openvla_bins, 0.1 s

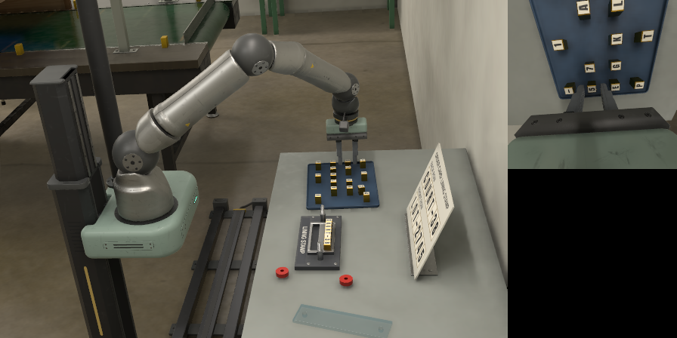R 267 -27 2055, 9 88 46, -99 4 12, 30. Base. Camera 977, -9 -88 -46

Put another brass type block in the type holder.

128 128 128 128 128 128 0 128 128 128
